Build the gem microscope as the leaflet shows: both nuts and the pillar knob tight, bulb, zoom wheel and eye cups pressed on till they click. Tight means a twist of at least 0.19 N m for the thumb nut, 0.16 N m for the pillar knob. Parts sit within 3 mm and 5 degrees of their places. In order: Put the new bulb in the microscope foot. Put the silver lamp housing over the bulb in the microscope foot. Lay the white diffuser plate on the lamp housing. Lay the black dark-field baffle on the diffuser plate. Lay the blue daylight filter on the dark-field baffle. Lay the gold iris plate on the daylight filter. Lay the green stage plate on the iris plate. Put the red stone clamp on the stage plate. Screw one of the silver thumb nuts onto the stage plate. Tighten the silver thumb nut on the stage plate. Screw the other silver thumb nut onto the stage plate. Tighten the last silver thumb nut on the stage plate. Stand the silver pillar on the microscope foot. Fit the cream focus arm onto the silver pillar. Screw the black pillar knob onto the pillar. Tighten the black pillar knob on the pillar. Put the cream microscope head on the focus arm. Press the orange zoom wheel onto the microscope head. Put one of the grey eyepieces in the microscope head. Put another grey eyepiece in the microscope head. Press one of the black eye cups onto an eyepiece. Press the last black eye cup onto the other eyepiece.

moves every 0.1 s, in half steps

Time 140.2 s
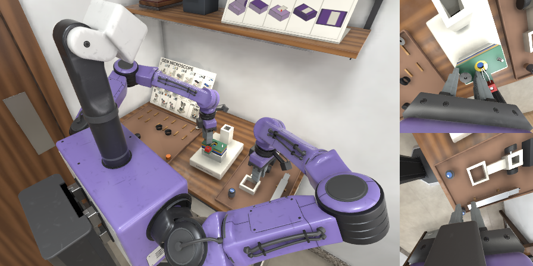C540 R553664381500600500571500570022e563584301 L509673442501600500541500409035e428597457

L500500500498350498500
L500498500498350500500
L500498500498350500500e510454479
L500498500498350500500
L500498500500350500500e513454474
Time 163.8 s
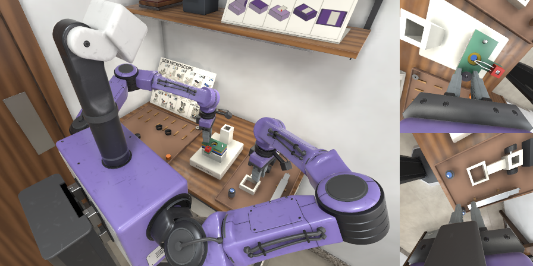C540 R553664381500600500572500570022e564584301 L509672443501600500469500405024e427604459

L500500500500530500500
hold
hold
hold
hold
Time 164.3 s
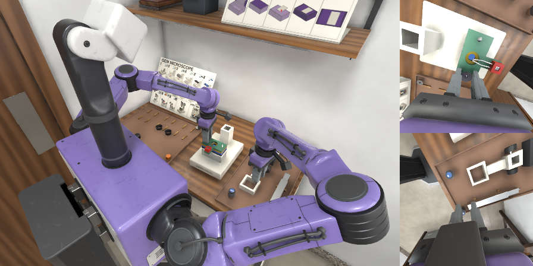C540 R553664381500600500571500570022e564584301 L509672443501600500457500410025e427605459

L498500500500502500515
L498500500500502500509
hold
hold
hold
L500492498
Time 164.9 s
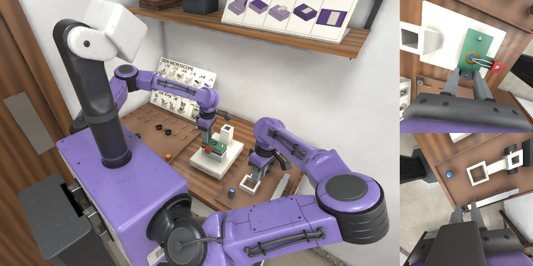C540 R553664381500600500571500570022e564584301 L508672443501600500456500410034e427605459

L500482502500498500500
L496466521500486500500
L493458543500470500500
L486468576500446500500
L479488603500426500496
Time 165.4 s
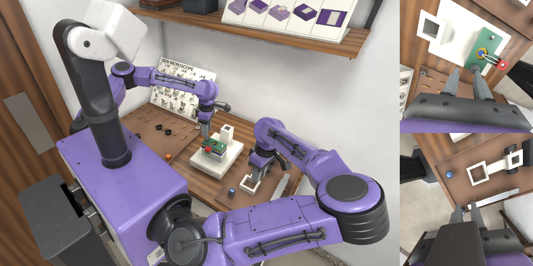C540 R553664381500600500571500570022e564584301 L507667450501600500473500404033e425602459

L475510621500414500500e470504505
L474524630500408500500e477514507
L474538632500406500500
L474548630500406500500
L474556628500408500500
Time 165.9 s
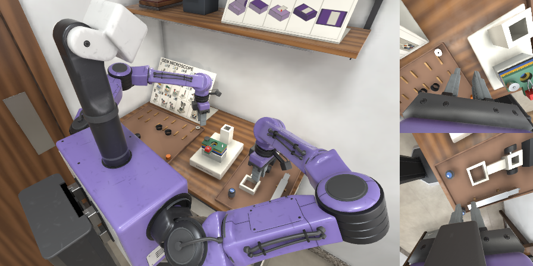C540 R553664381500600500571500570022e563584301 L502673475500600499535499406030e420604460

L475564625500410502500
L477570617500416502500
L479572605502424500500
L485564580502442500500
L490552555502462500500
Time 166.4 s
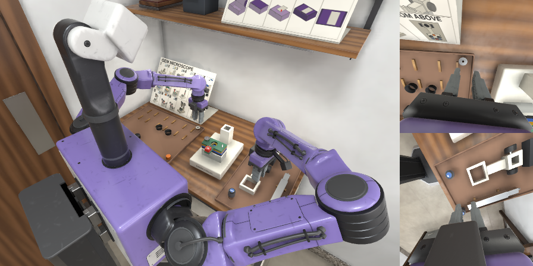C540 R553664381500600500571500570022e564584301 L497686496500600499577499437030e424609460

L495536529502480500500
L498526514502490500500
Le502514502
hold
hold
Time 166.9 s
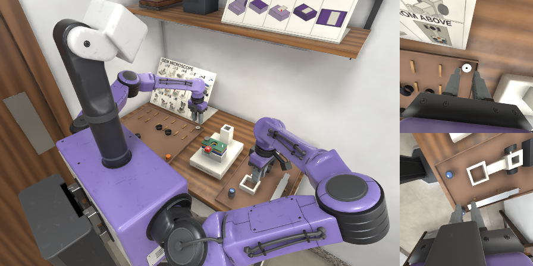C540 R553664381500600500571500570022e564584301 L497690499500600500581500442030e426612460

hold
hold
L500514496
L502530496
L500546496
L500550498
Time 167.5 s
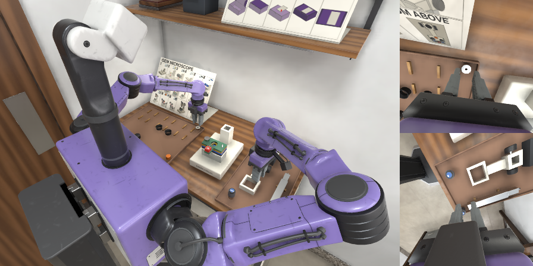C540 R553664381500600500571500570022e564584301 L497694498500600500581500442030e426614460

L500544500
L500536500
L500524500
L500516500
L500510500
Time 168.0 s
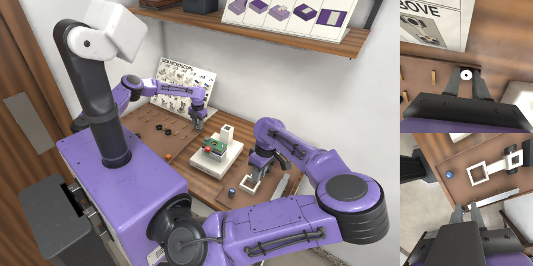C540 R553664381500600500571500570022e564584301 L497700498500600500581500442030e428617460

hold
hold
hold
L500498500500502500488
hold
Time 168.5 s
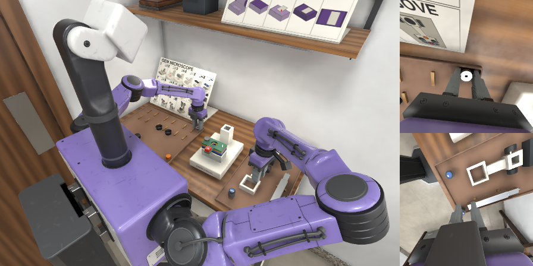C540 R553664381500600500571500570022e564584301 L497701498500600500581500441024e428617460

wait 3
L500500498500500500492
L500494498
L500486500
L500472500
L500456500
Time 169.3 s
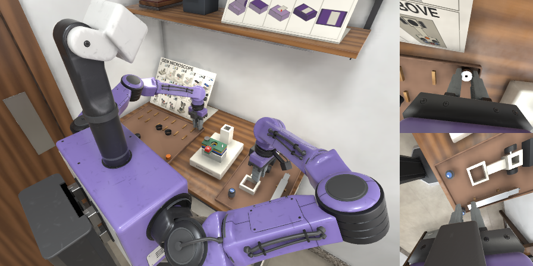C540 R553664381500600500571500570022e564584301 L497699498500600500581500441024e428616460

L500450500
L500450500
L500462498500500500500
L500472500
L500484498
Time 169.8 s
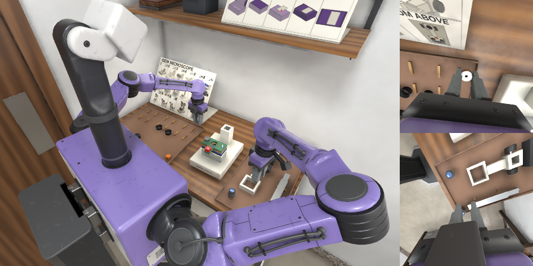C540 R553664381500600500571500570022e564584301 L497691498500600500581500441024e426612460

hold
hold
L498498500
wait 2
L500500500
L500486500e492504501
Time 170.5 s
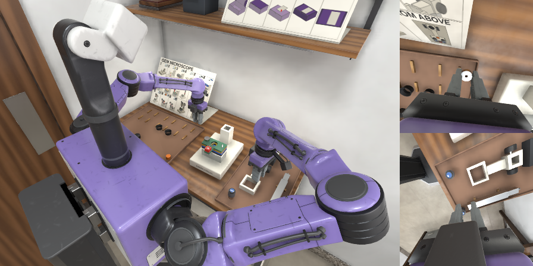C540 R553664381500600500571500570022e564584301 L497690498500600500581500441024e426611460

L500462500e492490501
L501428494500492500500e486472500
L506392485500482500500e485450496
L514376464500462500500e491438493
L524372443500436500500
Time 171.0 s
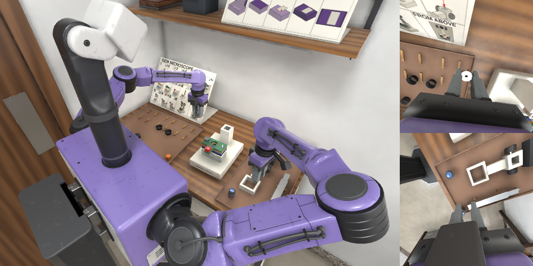C540 R553664381500600500571500570022e564584301 L498676496501600500585499448023e423605460

L532384420500412502500
L540402403498390502504
L543424393498378502500e521426472
L544440387498370500500
L546458384498368500500
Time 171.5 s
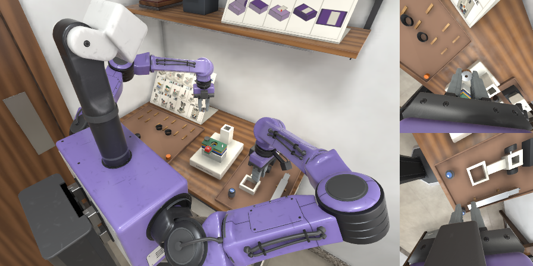C540 R553664381500600500571500570022e564584301 L506657479501600500599499516023e425590456

L546472382498366500500
L546486382498366502500e549434450
L546498384500366502500e552440446
L546512384500366500500
L546526386500366500500
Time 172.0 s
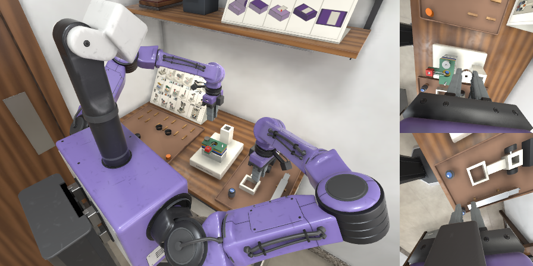C540 R553664381500600500571500570022e564584301 L514654458500600500555500583023e435577446

L546538386500368500500
L544546389500370500500
L540550403500386500500e567478430
L530548426500412498500
L519542454500442498500
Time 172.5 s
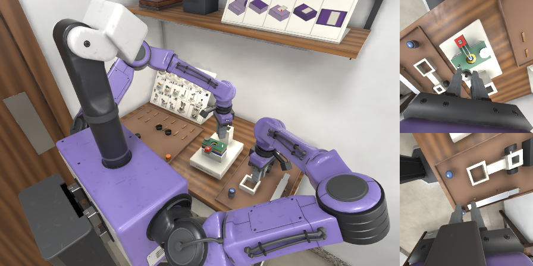C540 R554664380500600500571500570022e564584301 L524663435499600500468499595023e449571432

L509532475500468498500
L503520490
hold
L500504498
hold
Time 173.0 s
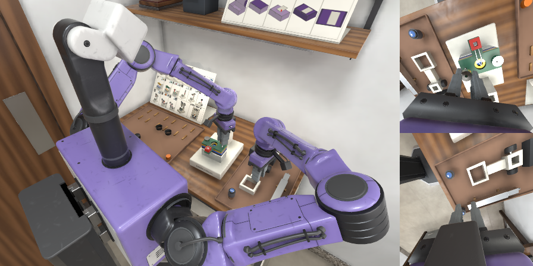C540 R553664381500600500571500570022e564584301 L525667432500600500455500589023e452571429

hold
hold
L500504498
L500506498500500498500
L500510496
L500510498
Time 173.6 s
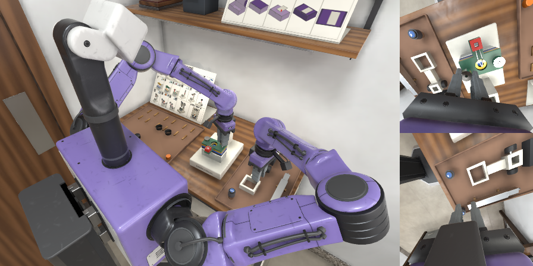C540 R553664381500600500572500570022e564584301 L525668432501600500455500589023e452571429

L500512500
L500514500
L500516500
L500516500500508500500
L500512500500544500500
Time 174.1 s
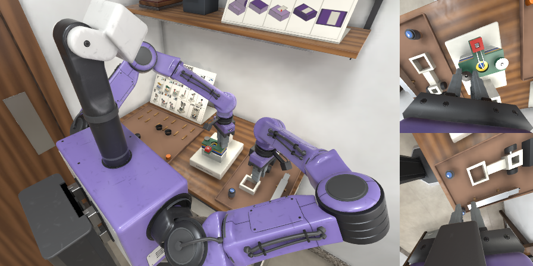C540 R553664381500600500571500570022e564584301 L525671432501600500457500590023e453572430

L500506500500588500500
L500504500500622500500e485536548
L500504500502640502500
L500504500502646502500
L500504500502648500500e483548550
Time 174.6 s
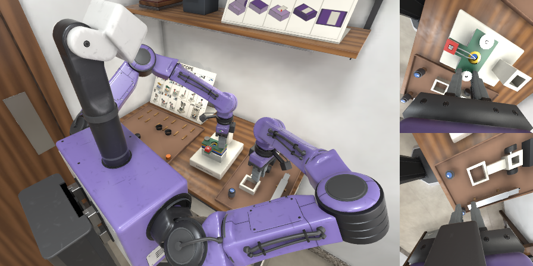C540 R553664381500600500571500570022e564584301 L525671432501600501537499593023e451578437

L500504500502648500500
L500504500500648500500
L500504500500648500500e486550540
L500504500502648502500
L500504500502648500500e490554535
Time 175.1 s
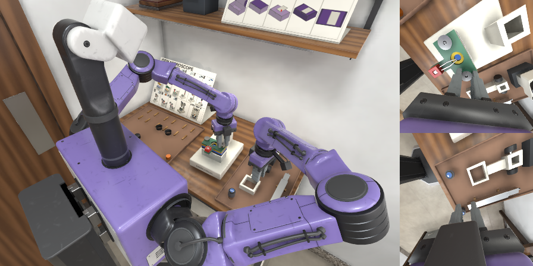C540 R553664381500600500571500570022e564584301 L525671432501600501598499519023e448587445

L500504500502648500500
L500504500500648500500
L500504500500648502500e491552525
L500504498502648502500
L500504498502648500500
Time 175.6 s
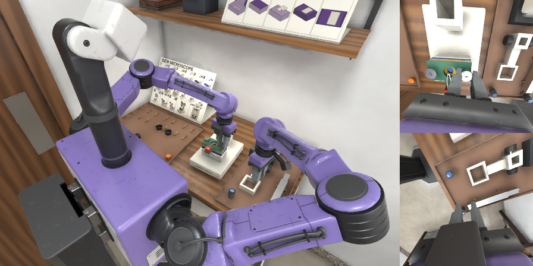C540 R553664381500600500571500570022e564584301 L525671432501600501576500435023e446596450

L500504498502648500500e496550517
L500504500500648500500
L500504500500648502500
L500504500500642502500e497546510
L500504500502604502500
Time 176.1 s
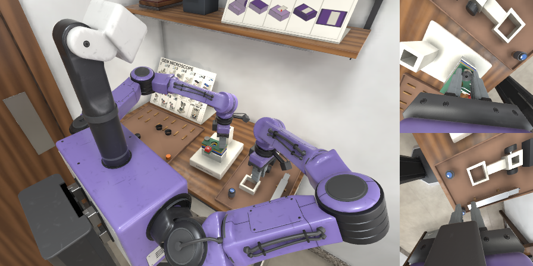C540 R553664381500600500571500570022e564584301 L525671432501600501478501403023e445605453

L500504500500560500500
hold
hold
hold
hold
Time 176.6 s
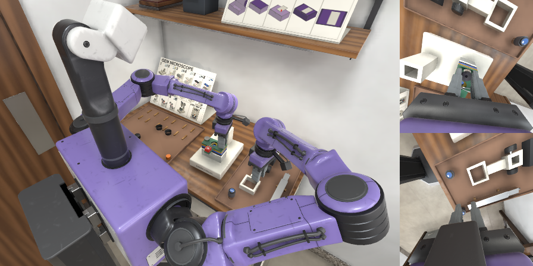C540 R553664381500600500572500570022e563584301 L525671432501600500461501408023e444607454

L500504500500458500515
L500504500500414500512e500478496
L500502500500376500500
L500500500500362498500
L498500500500358498500e505458487
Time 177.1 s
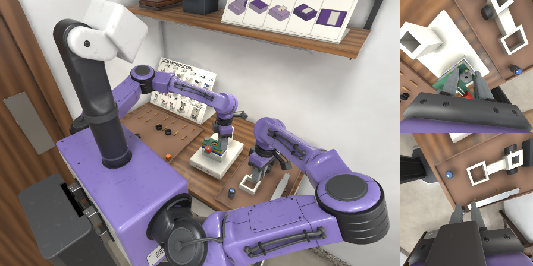C540 R553664381500600500571500570022e563584301 L525672432501600501524501403035e445603453

L498500500500356498500
L500500500498356500500e506462485
L500500500498356500500
L500500500498356500500
L500500500500356500500e510456477
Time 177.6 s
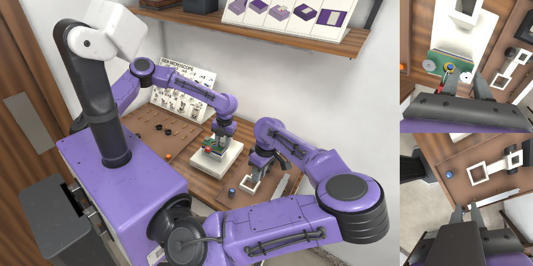C540 R553664381500600500571500570022e564584301 L525672432501600501594500466035e446594449

L500500500500356500500
L500500500500356498500
L498500500500356498500e511456471
L498500500498354498500
L498500502498354500500
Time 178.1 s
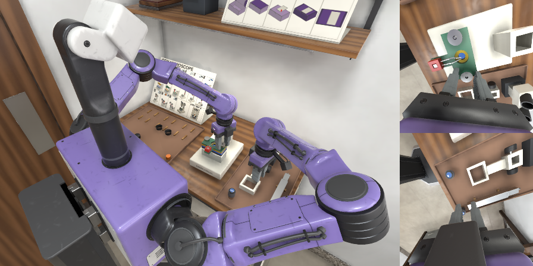C540 R553664381500600500571500570022e564584301 L525673431501600501585499552035e448585444

L500500500498356500500e516458462
L500500502498356500500
L500500500500356500500
L500500500500356500500e517460452
L500500500500356498500
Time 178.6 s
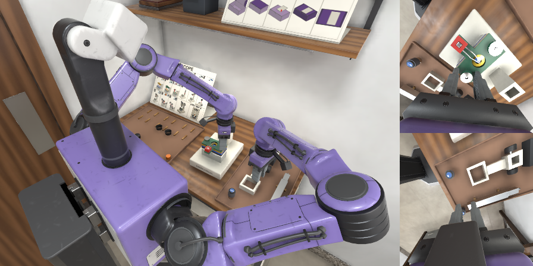C540 R553664381500600500571500570022e564584301 L525673431500600501493500600035e452577435

L500500500500356498500
L500500500498356498500
L500500502498356498500e520472444
L500500502498356498500
L500500502500356500500
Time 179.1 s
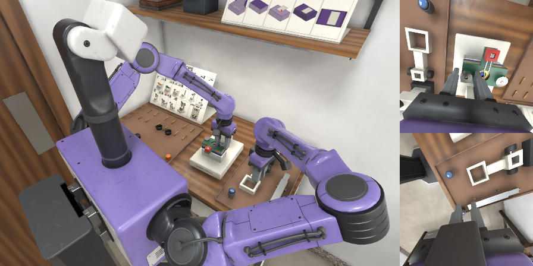C540 R553664381500600500571500570022e564584301 L525673431501600500413501549035e456570424

L500500500500356500500e522482439
L500500500500356500500
L500500500498356498500
L500500502498356498500e517492450
L500500500500370498500e509496475
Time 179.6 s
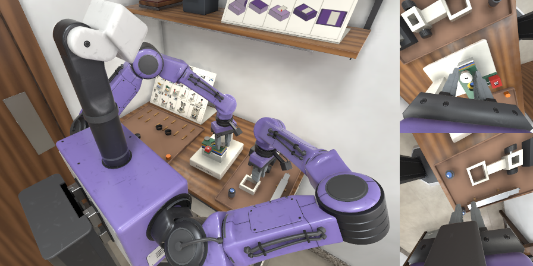C540 R553664381500600500571500570022e563584301 L525673432501600500411501454035e460567412

L500500500500444500500e495502513
L500500500500530500482
L498500500500598500500
L500500502500630500500e477514563
L498500500502640500500
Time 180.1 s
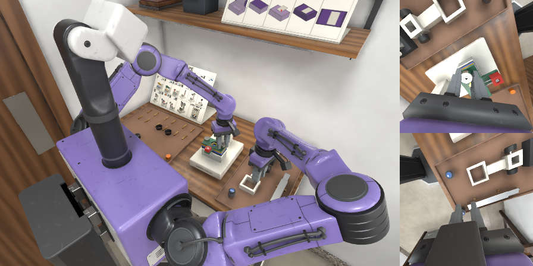C540 R553664381500600500571500570022e564584301 L525673431501600500404501473024e458568418

L498500500502644500500e477524567
L500500500502644500500
L500500500500644502500
L500500500500644502500e478536561
L500500500500644502500
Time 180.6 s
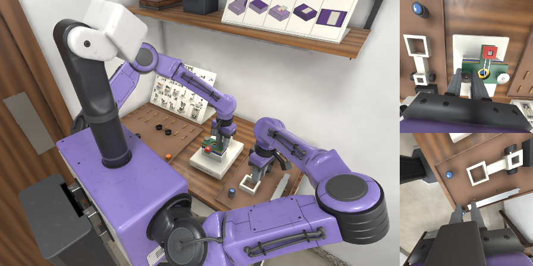C540 R553664381500600500571500570022e564584301 L525673432501600500432500573024e454573430

L500500500500644500500
L500500500500644500500e480542553
L500500500500644500500
L500500500502644500500
L500500500502644500500e484544542
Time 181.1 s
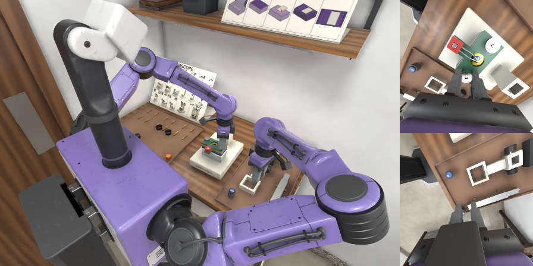C540 R553664381500600500571500570022e563584301 L525673432501600500514500599024e450581440

L498500500502644500500
L500500500502644502500e486550538
L500500500502644502500
L500500500502644502500
L500500500500644500500e489546527
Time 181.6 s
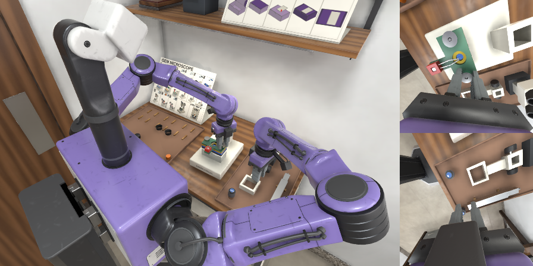C540 R553664381500600500571500570022e564584301 L525673432500600501594499534023e447591447

L500500500500644500500
L500498500500644500500e490548523
L500498500502644500500
L500498500502644500500e492548519
L500498500502644500500
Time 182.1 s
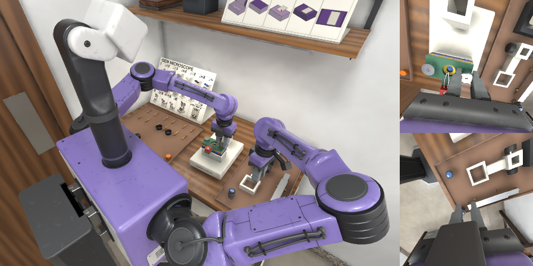C540 R553664381500600500571500570022e564584301 L525673432501600501580500440023e446599451

L500498500502644500500
L500498500502644500500e497542510
L500498500502644500500
L500498500502644500500e497544508
L500498500502638500500
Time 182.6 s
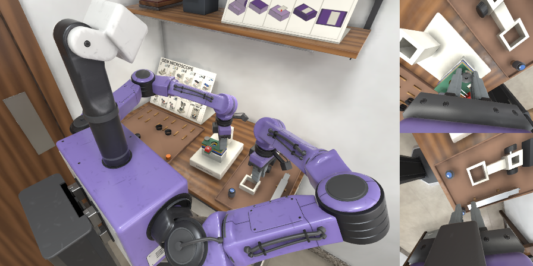C540 R553664381500600500571500570022e564584301 L525673432501600500495501400023e444608454

L500498500502600500500
L500498500502558500500
hold
hold
hold
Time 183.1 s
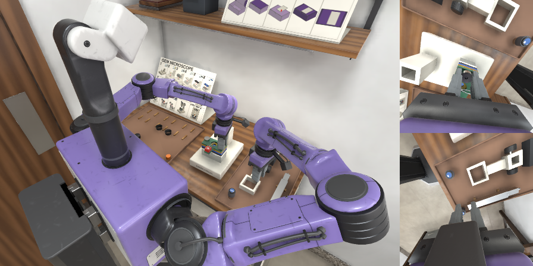C540 R553664381500600500571500570022e564584301 L525673432502600500461501408023e444611454

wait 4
L500496500
hold
hold
L500496500500456500515e504490498
L500496500500412500512
L500496498500376500500e505468493
L500500498500362500500
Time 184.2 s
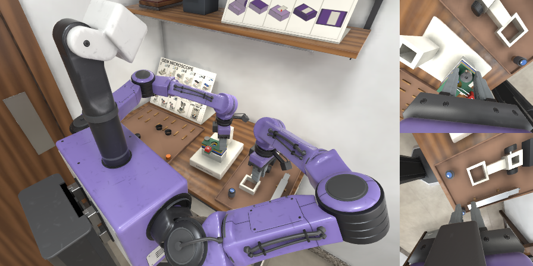C540 R553664381500600500571500570022e564584301 L525673432501600501505501400035e444608454

L500500500498358500500
L498500500498356498500e505458489
L498498502500356498500
L498498500500356500500e505462487
L500498500500356500500
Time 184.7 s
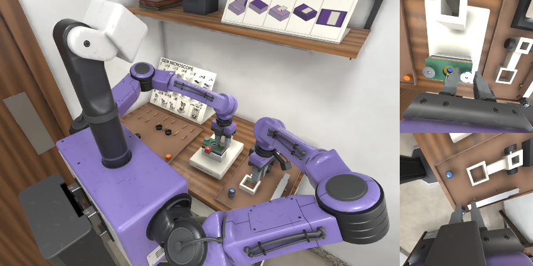C540 R553664381500600500571500570022e564584301 L525673432501600501586500449035e445600452

L500498500498356500500
L500498500498356498500e508456481
L500498500498356498500
L498500500500356500500
L498500500498356500500e511456473
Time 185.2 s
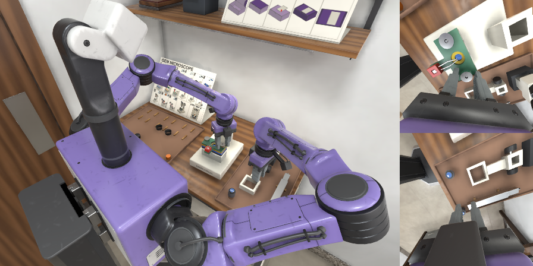C540 R553664381500600500571500570022e564584301 L525673431501600501590499543035e447591448

L500498500498356500500
L500498502498356500500e511458469
L500498502500356500500
L500498500500356500500e512458462
L500498500500354500500
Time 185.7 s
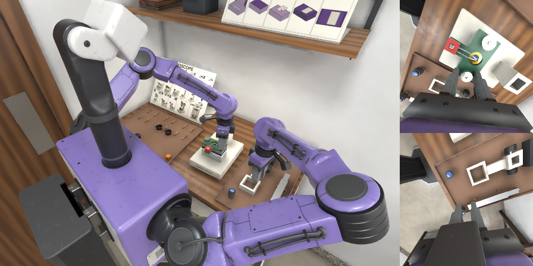C540 R553664381500600500571500570022e564584301 L525672431500600500513499599035e450582441

L498498500498354498500
L500498500500356498500e515458454
L500498500500356498500
L500498500498356500500
L500500502498356500500
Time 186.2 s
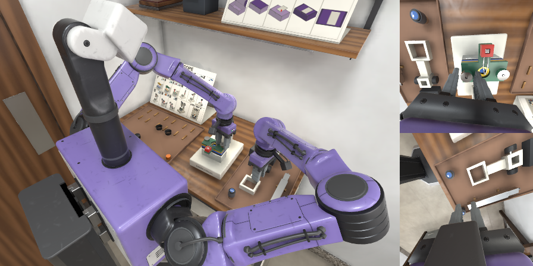C540 R553664381500600500571500570022e564584301 L525672431501600500424500565035e453574432

L500498502498356500500e520470444
L500498502500356498500
L500498500500356498500
L500498500500356498500e520480440
L500498500500356500500
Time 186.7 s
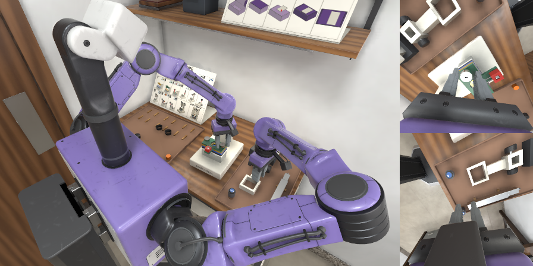C540 R553664381500600500571500570022e564584301 L525672431501600500404501472035e457568419

L500500500500370500500
L500500502500444500500
L500500500500530500482
L500498500500598500500e481508548
L498500500500630500500
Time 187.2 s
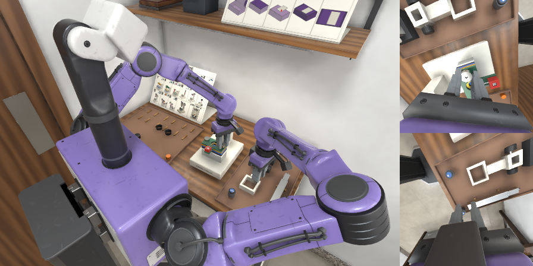C540 R553664381500600500572500570022e564584301 L525672431501600501407501464024e459568416

L498500500500640500500
L498500500500644500500
L500500500500644500490e477528565
L500500500500644500500
L500498500500644502500
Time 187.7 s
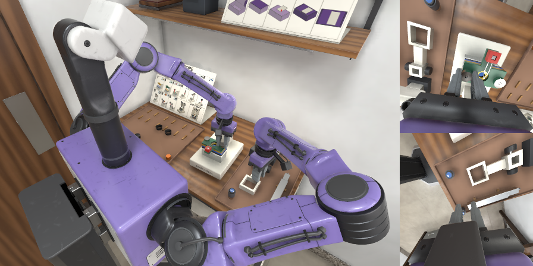C540 R553664381500600500571500570022e564584301 L525672432501600500418501558024e454572428

L500498500500644500500e478538559
L500498500502644500500
L500498500502644500500e480544555
L500500500502644500500
L500500500500644500500
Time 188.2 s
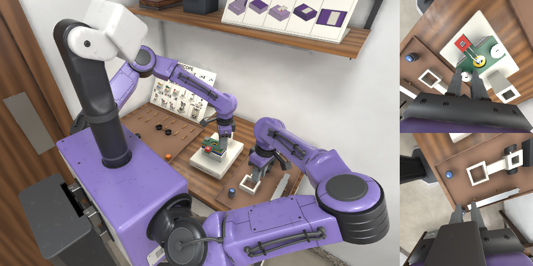C540 R553664381500600500571500570022e564584301 L525672432501600500504499600023e450580439

L500500500500644500504e484546542
L500500500502644502500
L500500500502644502500e488548536
L500498500502644500500
L500498500502644500500
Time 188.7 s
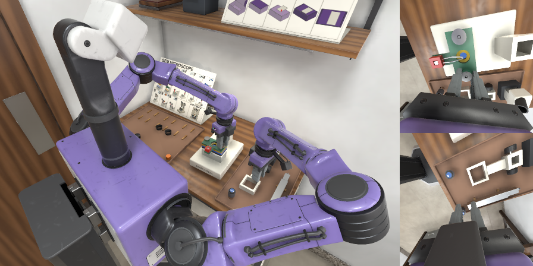C540 R553664381500600500571500570022e564584301 L525672432501600501585499552023e448588446

L500498500500644500500e489548527
L500498500502644500500
L500498500502644500500e490550523
L500498500502644500500
L500498500502644500500
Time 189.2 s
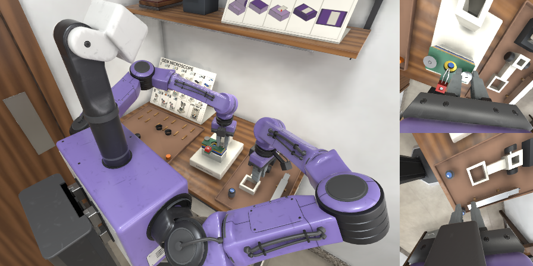C540 R553664381500600500571500570022e563584301 L525672432501600501590499457023e446598451

L500498500502644500500e496542515
L500498500502644500500
L500498500502644502500e495548513
L500498498502644502500
L500498498502644502500
